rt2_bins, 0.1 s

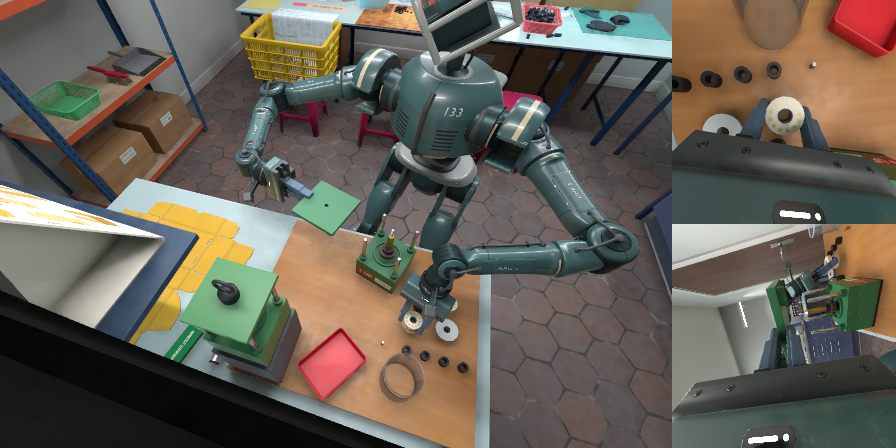R 478 -121 248, -4 100 -1, 0 -1 -100, 9. L 519 237 59, 40 0 -92, 0 -100 -1, 43. Base. Camera 823 243 816, -46 -37 -81, -61 79 -1

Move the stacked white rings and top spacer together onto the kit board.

0 128 128 128 128 128 128 255 128 128 122 128 128 128 178 128 128 128
